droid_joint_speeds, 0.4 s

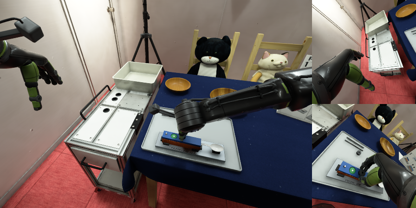R joints 109 36 -116 125 61 -86 121, 443 -155 76, 0 2 -100, 87 -49 0, 18, tips 15 29 124, 24 62 125, 6 62 125, -10 43 56, -22 42 51. L joints 98 55 -60 112 -103 101 -129, 461 242 295, 0 0 -100, -100 0 0, 96, tips 15 12 123, 21 -106 124, 4 -106 125, -13 -107 122, -28 -104 102. Torso joints 266. Base. Camera 106 -10 516, 77 -9 -63, -12 -99 0

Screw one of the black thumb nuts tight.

[-0.08, -0.53, 0.04, -0.73, 0.99, -0.59, 1.39, 0.96, 0.000, 0.000, 0.000, 0.000, 0.000, 0.000, 0.000, 0.000, 0.000, 0.000, 0.000, 0.000, 0.000, 0.000, 0.000, -0.01, 0.01, 0.00, 0.01, 0.00, -0.01, 0.01, 0.00, 0.000, 0.000, 0.000, 0.000, 0.000, 0.000, 0.000, 0.000, 0.000, 0.000, 0.000, 0.000, 0.000, 0.000, 0.000, 0.004, 0.000, 0.000, 0.000]
